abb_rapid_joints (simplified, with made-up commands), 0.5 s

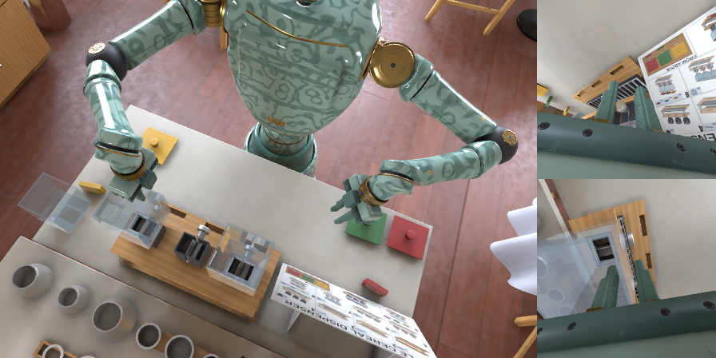R joints 91 31 -70 81 131 -135 8, 555 -191 315, 0 -1 -100, -100 0 0, 24. L joints 52 77 -46 133 109 -85 21, 395 265 258, 24 -34 -91, 82 57 0, 24. Torso joints 331. Base. Camera 790 166 1153, -42 -10 -90, -38 92 7
T_ROB_R: MoveAbsJ [90.9,30.7,-69.7,80.9,131.4,-134.7,8.4], v10, fine, tool0;
T_ROB_R: g_MoveTo 23.7;
T_ROB_L: MoveAbsJ [52.2,77.1,-45.7,132.6,109.4,-85.0,20.8], v10, fine, tool0;
T_ROB_L: g_MoveTo 23.7;
Set_torso [330.6];
Set_base [0.0,0.0,0.0];

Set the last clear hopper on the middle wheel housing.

T_ROB_R: MoveAbsJ [100.1,30.0,-73.5,77.5,141.2,-138.9,10.9], v150, fine, tool0;
T_ROB_L: MoveAbsJ [52.3,77.1,-45.8,132.6,109.4,-85.1,20.9], v10, fine, tool0;
Set_base [0.1,0.0,0.0];
